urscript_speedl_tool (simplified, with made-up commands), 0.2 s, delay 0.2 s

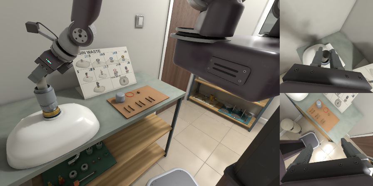R 340 40 687, -42 90 10, -9 -15 98, 94. L -330 186 399, -77 64 -1, -2 -1 100, 27. Camera 458, 3 50 86, 100 -6 0

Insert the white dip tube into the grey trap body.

right: speedl(in_tool([0.000, 0.000, 0.000, 0.00, 0.00, 0.00]), a=5)
right: rq_move(0)
left: speedl(in_tool([-0.018, 0.000, 0.014, 0.00, 0.00, 0.00]), a=5)
left: rq_move(208)
